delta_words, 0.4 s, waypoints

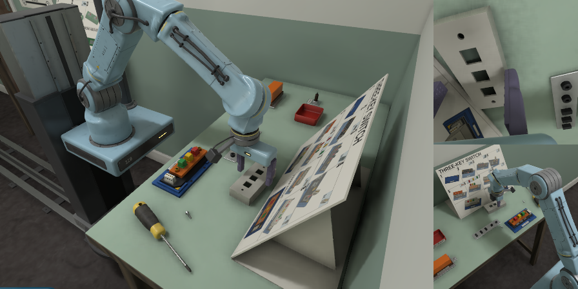R 56 464 514, 0 100 0, -78 0 63, 69. Camera 513, -1 61 80, 100 2 0

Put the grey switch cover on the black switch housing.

R right 4 down 25 away 3 tipaway 0
